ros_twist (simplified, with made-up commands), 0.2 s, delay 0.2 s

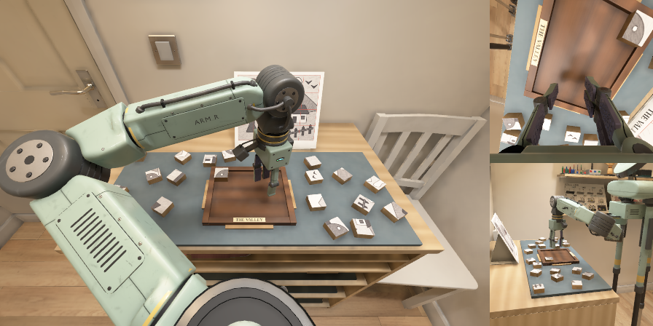R 560 -57 77, 0 0 -100, 93 36 0, 46. Base. Head 0 45. Camera 237 0 467, 71 0 -70, 0 -100 0

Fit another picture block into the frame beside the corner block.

twist: {linear: {x: -0.114, y: -0.193, z: -0.009}, angular: {x: -0.03, y: -0.03, z: -1.84}}
gripper: {position: 0.046}
cmd_vel: {linear: {x: 0.000, y: 0.000}, angular: {z: 0.00}}
head: {pan: 0.00, tilt: 0.00}
